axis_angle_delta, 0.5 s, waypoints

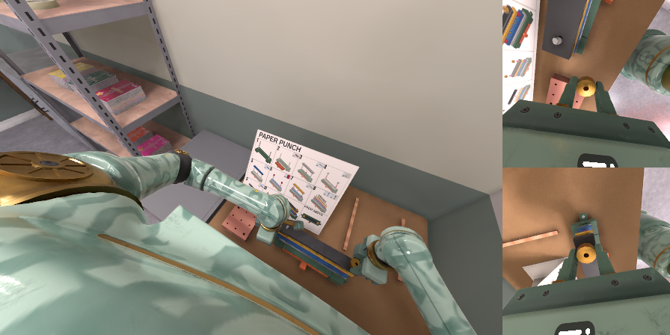R 329 -196 180, 0 0 -100, -100 0 0, 33. L 268 89 161, 1 -1 -100, -99 -15 0, 33. Base. Camera 77 40 788, 53 33 -78, 53 -85 0

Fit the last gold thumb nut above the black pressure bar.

right position: 0.0 0.0 0.0; gripper: 2.5
left position: 5.6 -4.7 5.4; rotation: 0.07 0.05 -1.00 7.8; gripper: 2.5
base: 0.0 0.0 0.0
